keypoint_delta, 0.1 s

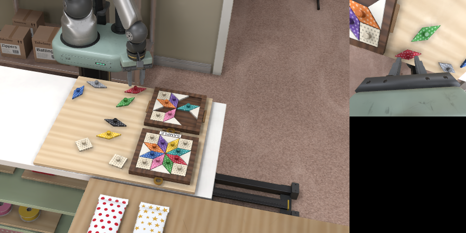R -68 1203 1473, 0 100 0, -96 0 -29, 36. Camera 1265, 5 68 73, 100 -7 0

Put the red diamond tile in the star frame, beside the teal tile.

R499500500501500500501500500
